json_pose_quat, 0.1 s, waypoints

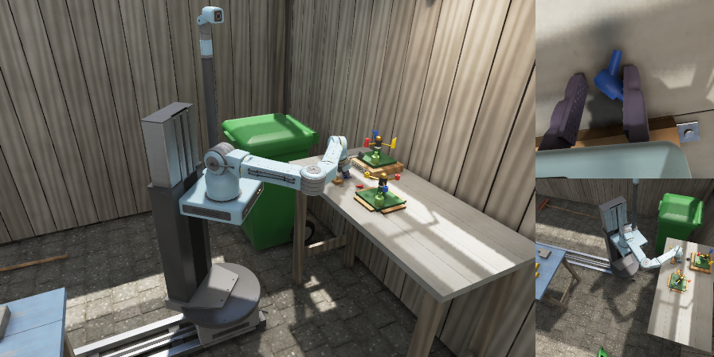R 579 329 16, 33 26 -91, 61 -79 0, 35. Base. Camera 656 -1247 832, -26 84 -48, 96 30 0
{"arm": {"position": [0.579, 0.329, 0.016], "rotation": [0.071, -0.925, -0.314, -0.202], "gripper": 0.035}, "base": [0.000, 0.000, 0.000]}

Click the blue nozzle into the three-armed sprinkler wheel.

{"arm": {"position": [0.575, 0.326, 0.039], "rotation": [0.069, -0.925, -0.315, -0.202]}}
